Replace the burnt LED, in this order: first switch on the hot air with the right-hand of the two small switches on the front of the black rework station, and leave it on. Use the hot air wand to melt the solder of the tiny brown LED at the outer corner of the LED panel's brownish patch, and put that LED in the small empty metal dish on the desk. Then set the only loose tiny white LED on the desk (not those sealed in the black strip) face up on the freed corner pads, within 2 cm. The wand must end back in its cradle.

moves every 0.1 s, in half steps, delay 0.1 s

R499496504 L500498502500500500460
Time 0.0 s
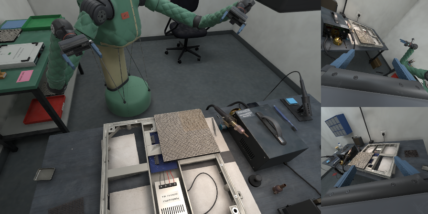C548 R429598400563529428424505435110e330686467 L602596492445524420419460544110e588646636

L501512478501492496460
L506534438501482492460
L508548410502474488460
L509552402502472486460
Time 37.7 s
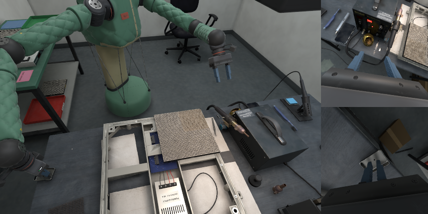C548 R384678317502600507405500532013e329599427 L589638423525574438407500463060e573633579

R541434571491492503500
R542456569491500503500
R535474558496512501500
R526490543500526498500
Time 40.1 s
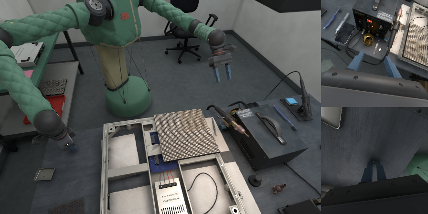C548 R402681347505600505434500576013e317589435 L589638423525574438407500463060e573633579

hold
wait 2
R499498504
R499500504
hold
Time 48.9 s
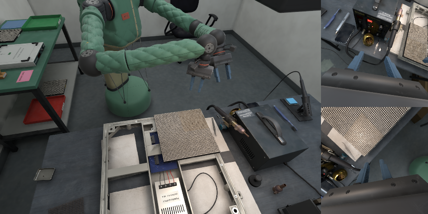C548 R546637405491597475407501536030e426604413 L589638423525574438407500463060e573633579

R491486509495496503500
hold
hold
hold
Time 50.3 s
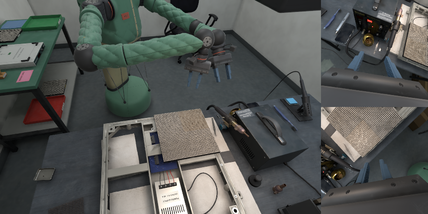C548 R544634406490595471406500533030e424597413 L589638423525574438407500463060e573633579

done
